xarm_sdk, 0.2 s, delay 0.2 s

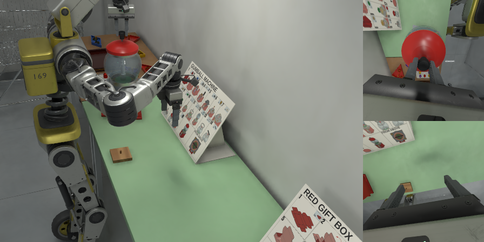R 341 -331 277, 0 0 -100, 0 -100 0, 102. L 303 176 406, 1 0 -100, -97 24 -1, 28. Base. Camera -104 -1436 1024, 34 77 -54, 93 -38 5
right.set_servo_cartesian([341.1, -330.5, 276.8, 179.9, -0.1, 0.0])
right.set_gripper_position(784)
left.set_servo_cartesian([302.9, 176.5, 405.9, -179.7, 0.3, -103.8])
left.set_gripper_position(217)
base.move(0.0, 0.0, 0.0)

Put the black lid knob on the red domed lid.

left.set_servo_cartesian([302.9, 176.4, 396.6, -179.7, 0.2, -103.8])
left.set_gripper_position(140)
